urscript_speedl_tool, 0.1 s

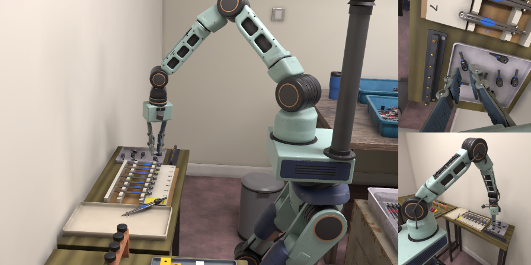R -142 617 1577, -5 100 8, -89 -1 -45, 18. Base. Camera 1471, 1 33 94, 100 -4 0

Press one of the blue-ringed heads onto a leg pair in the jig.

speedl(in_tool([0.000, 0.000, 0.000, 0.00, 0.00, 0.00]), a=5)
rq_move(222)
set_base([0.000, 0.000, 0.00])
